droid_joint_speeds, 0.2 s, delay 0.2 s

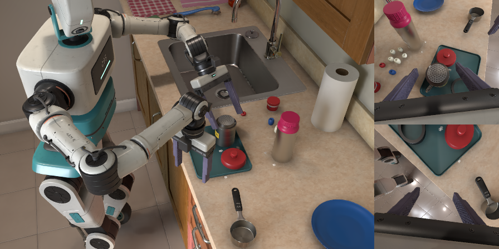R joints 99 45 -93 103 -83 92 -2, 455 -205 86, 0 0 -100, 87 -50 0, 94. L joints 72 31 -66 108 -120 75 31, 543 15 114, 47 -41 -78, -65 -76 1, 105. Torso joints 385. Base. Camera 557 -1013 1049, -10 72 -69, 99 15 0

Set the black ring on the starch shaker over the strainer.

[-0.03, -0.56, 0.04, -0.20, 0.02, -0.02, 0.57, 0.28, -0.30, 0.28, 0.15, -0.04, 0.37, -0.65, -0.89, 0.18, 0.000, 0.000, 0.000, 0.00]
